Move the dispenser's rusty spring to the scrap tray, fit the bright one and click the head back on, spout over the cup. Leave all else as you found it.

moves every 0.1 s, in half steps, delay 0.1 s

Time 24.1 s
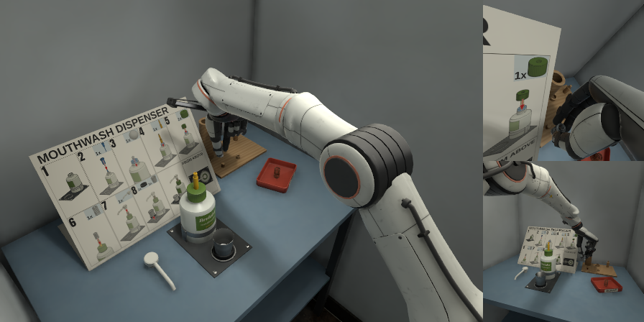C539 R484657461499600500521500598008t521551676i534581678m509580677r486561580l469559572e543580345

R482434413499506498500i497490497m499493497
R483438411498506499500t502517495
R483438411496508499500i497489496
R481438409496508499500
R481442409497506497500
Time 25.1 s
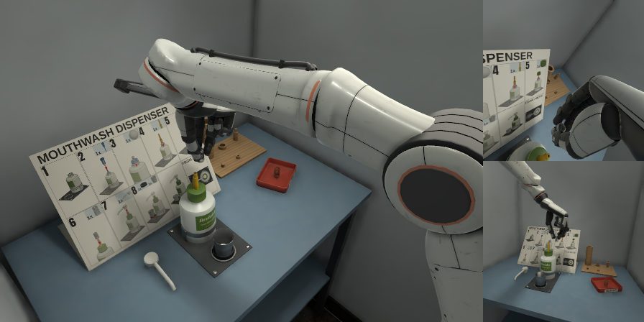C539 R474625413499600501533499594008t521551676i534581678m508579677r485561580l469559572e549557315

R492498456496502499500
R496504478
hold
R502498499
R504500499498500499500
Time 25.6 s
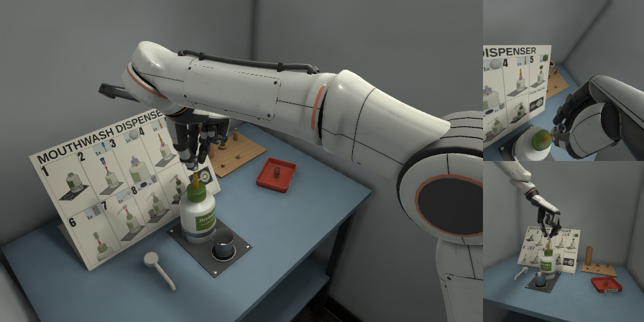C539 R472624404500600500534500594008t521551676i534581678m508579677r485561580l469559572e550556311

hold
R502508499
R505518497
R505522497
R502520499
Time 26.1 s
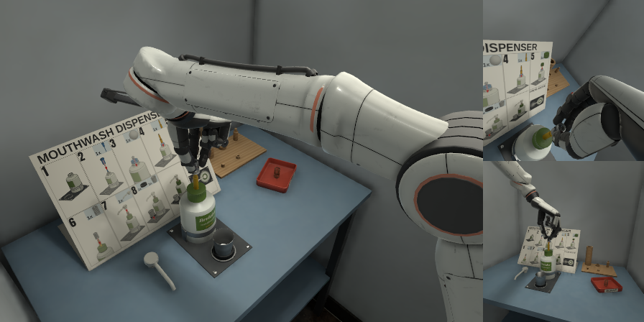C539 R473627404500600499534501594008t521551676i534581678m508579677r485561580l469559572e550556311

R502520501
R502524499
R502530499
R502536499
R502534501
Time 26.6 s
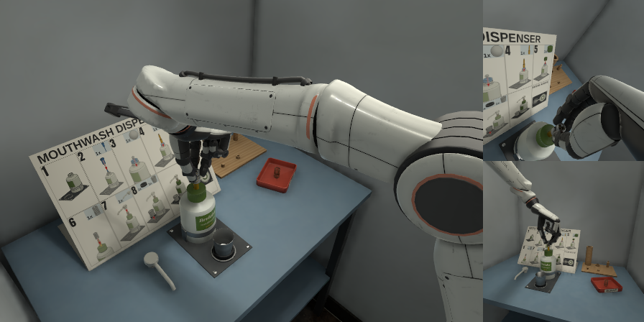C539 R473634404500600499534500594008t521551676i534581678m508579677r485561580l469559572e550556311

R502524499
R502512499
Rt502514495i498491497m500496498
Rt502516495i498490497m500495498
Rt503517494i498489496
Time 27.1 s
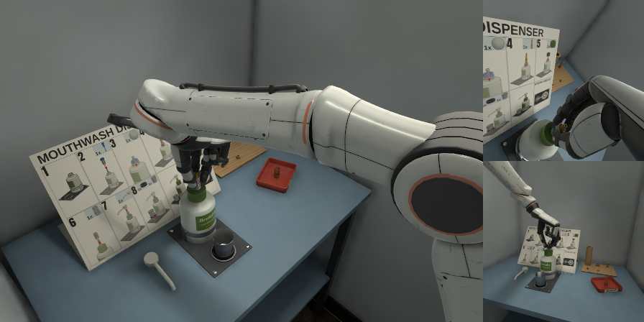C539 R473639404500600500534500594008t521551676i534581678m508579677r485561580l469559572e549556312

R502498499
hold
hold
hold
Rt502514496i498490497
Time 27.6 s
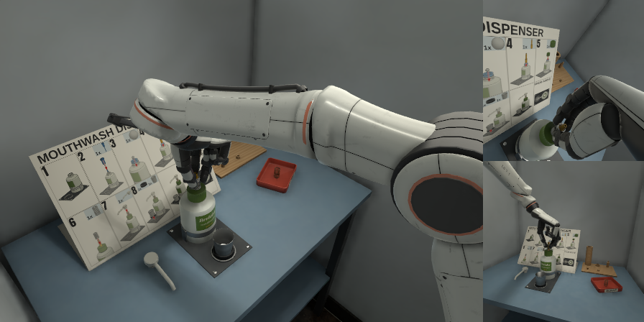C539 R473638404500600500534500594007t522552676i534581678m509579677r485561580l469559572e549556312

Rt501506498i499496499m500498499
Rt500499500i500501500m500501500
Rt500499500
Rt500499500i500502500m500502500
Rt500498500i500502500m500503500r501500500l499500500
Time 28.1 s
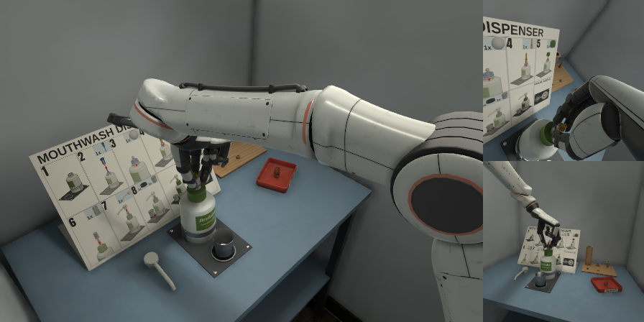C539 R473638404500600500534500594011t522549676i535583679m509581677r485561580l469559572e549556312

Rt500496500i500505500m500506500r501500501l499500501
R502498501t500493500i499507499m500509500r500500504l499500504
Rt500495500m500506500r500499506l501497507
Ri499503500r500497510l503495506
Rl502498506
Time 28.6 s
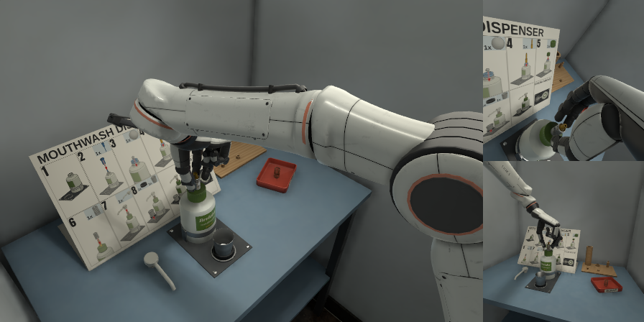C539 R473639404500600500534500594026t521543676i534590678m509590677r486560585l468557578e549556312

R502488499i500499500r499500503l501500505
R502474499r500500503
R501456498
R500444500t500498500i500503500m500503500r500499502l501500501
R488448498t500492500i500508500m500509500r500499501
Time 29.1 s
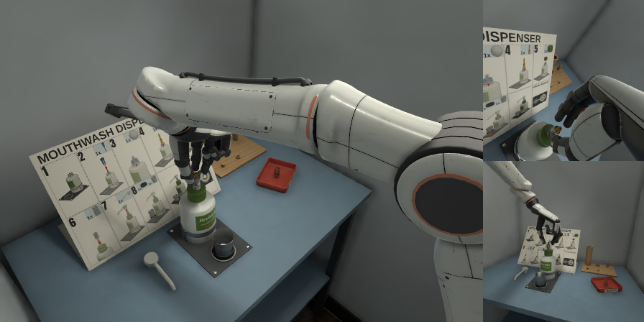C539 R473632404500600500534500594026t521542676i534590678m509590677r486558593l469556584e550556311

R472460496t500488500i500513500m500513500r500499501
R448492486
R430522477i500505500
R427550464
R437562454
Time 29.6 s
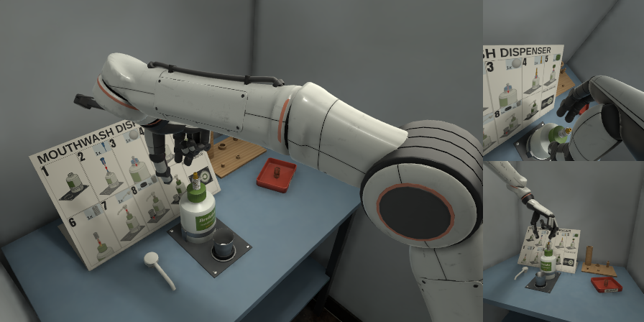C539 R460629401500600500535500594051t521531676i534603678m509603677r486557594l470556584e543560313

R449572447
R460576446
R470580445
R479582444
R486586448
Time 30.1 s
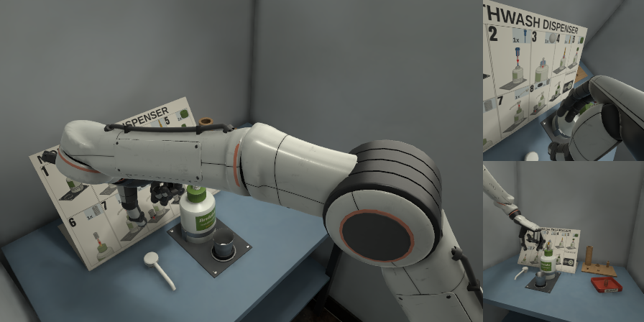C539 R448650386501600500535500594051t521530676i534603678m509603677r486557594l470556584e534565311

R492588456
R498574470
R502552486
R504526495
hold
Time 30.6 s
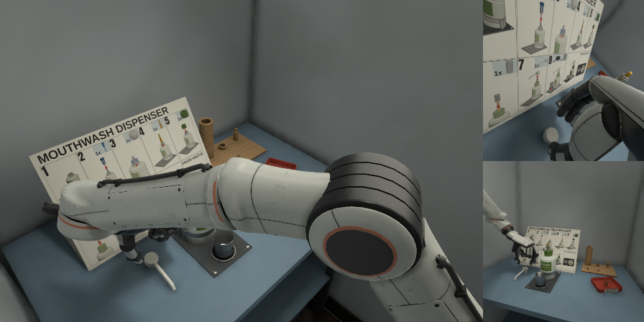C539 R446670378500600500534500594051t521530676i534603678m509603677r486557594l470556584e529567309

hold
hold
R504522499t500502500i500499500m500499500
R505544497t500505500i500496500m500496500
R505546497i500496500
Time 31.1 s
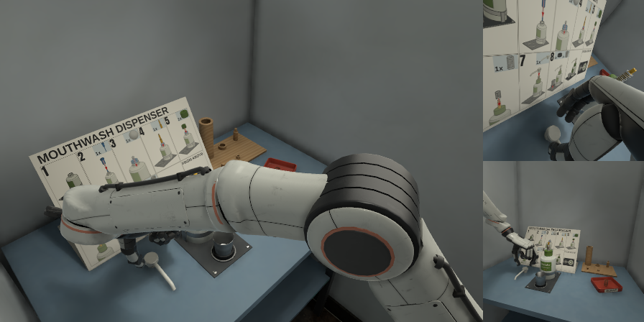C539 R446673378500600499534500594050t521531676i534602678m509603677r486557594l470556584e529568309

R502530499i500496500m500496500
R504516499i500499500m500499500
Rt501511498i499495499m500495499r500500497l500500498
Rt501500500i500499500m501500500r499500500l500499500
Rt501507499i500495499m500496499r500500498l500500498
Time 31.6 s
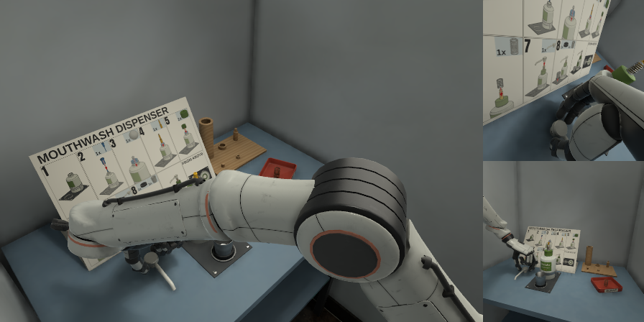C539 R447679377500600500534500594034t522540675i533596677m509597677r486557592l470556583e527570310

Rt499497502i501500501m500500501r500500502l500500501
Rt499501501i500497501m500497501
Rt499501501i500497501m500497501
Rt500505500i500494500m500495500
Rt500505500i500494500m500495500
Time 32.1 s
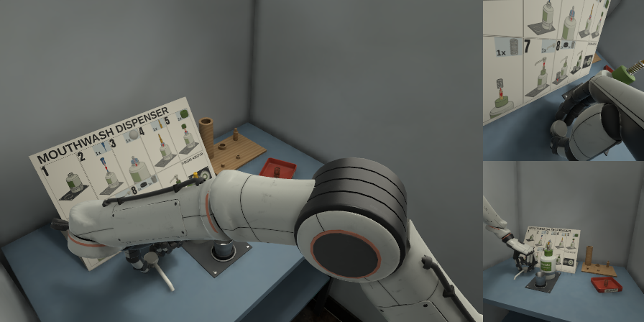C539 R447679377500600500534500594031t521541677i534592678m509593678r486557594l469556584e527570310

Rt500500499i500499500m500495500
Rt500499499m500495500
Rt501507498i499494498m500498499
Rt502519496i499489497m500495497r500501496l501500497
Rt502526493i498486496m500492496r500500496l501501496
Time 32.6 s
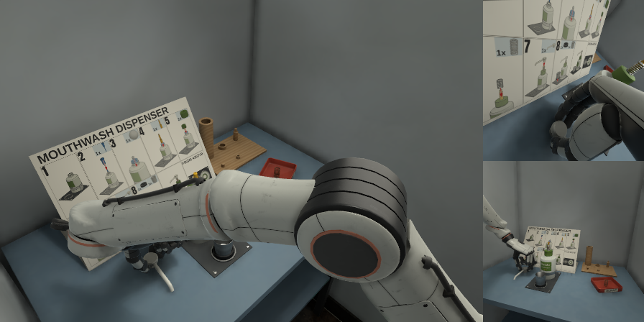C539 R447679377500600500534500594026t521541676i534590678m509588678r486557594l469556584e527570310

Rm499491496r500500496
Rr500500496l501501496
Ri498486496r500500496
Rr500501496l501501497
R502494501r500501496l500501497
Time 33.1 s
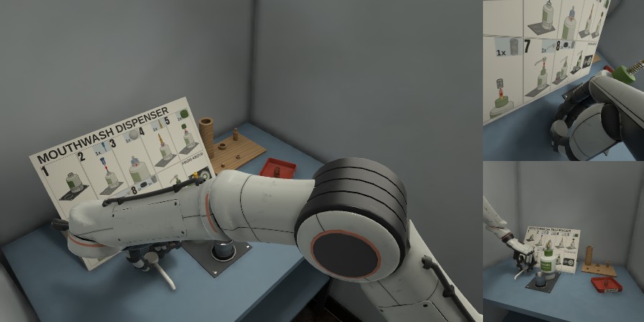C539 R447679377500600500534500594024t520544676i534590678m508588677r486557587l470557578e527570310

R502482501
R501466502r499501496l500501497
R503438511
R504414522t504522494r499501497l500501497
R508400536t504524493i497485495m500490496r500502498
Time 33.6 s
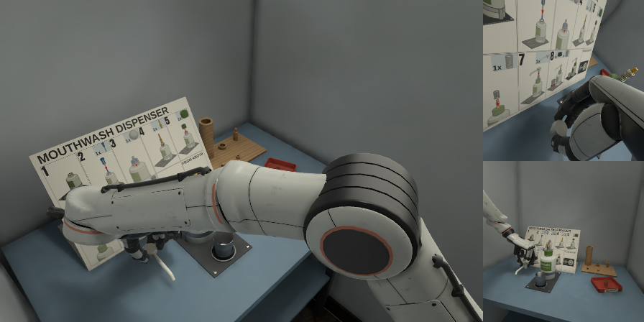C539 R447672378500600500534500594024t520544676i535590678m508588677r486558582l469559574e529568310

R514402544t504525492i497484495
R520406552t504529490i497482494m500488495r500502499
R526408554t504532489i497481494m500487495
R534410552
R541410550t504528490i496482494m500489495
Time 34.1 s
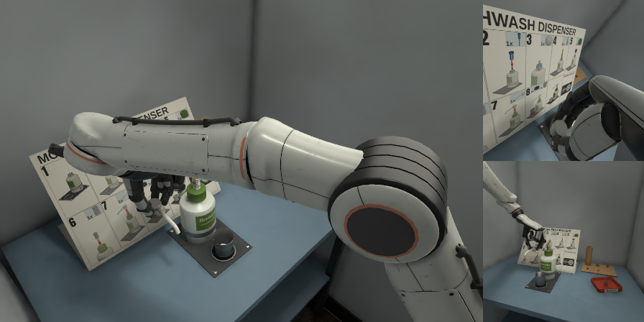C539 R450646390500600499534501594023t521544676i535590678m509588677r486561579l469559572e535564312

R551414547t503522494i497485496m500492497
R559418541
R567426533t504525492i497483495m499490496
R570440525t504529490i497482494m499488495
R558466515t504532488i496481493m499487494
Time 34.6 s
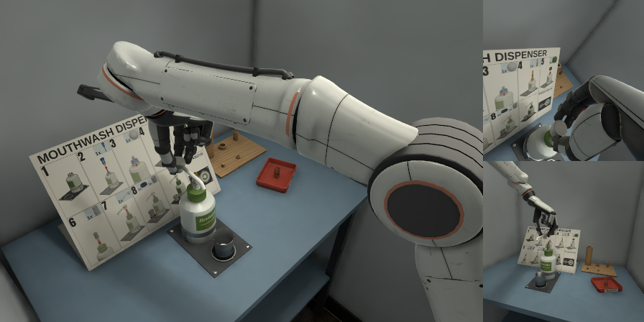C539 R466622403500600499534501594023t521544676i534590679m509588677r486561579l469559572e545559313

R538492507t504532489
R518504501
Ri497480493
R502498499t504525492i497483495m500491496
Rt504522493i498485495m500492497
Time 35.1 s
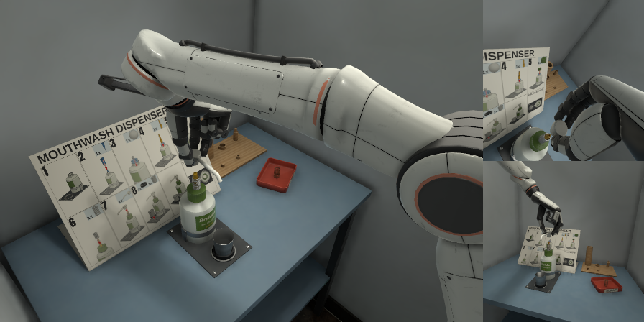C539 R473620405500600499534501594023t521544676i534590679m508587677r486561579l469559572e550556311

hold
R502502499t503522493
R502508499501500498500
R502510499
R503510497499500498500
